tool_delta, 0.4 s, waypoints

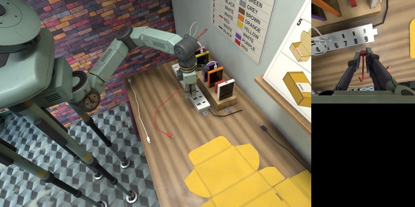R 24 677 618, 0 100 0, 8 0 -100, 14. Base. Camera 798, -16 75 64, 98 20 0

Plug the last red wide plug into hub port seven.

R527472496501497584491 B500500500
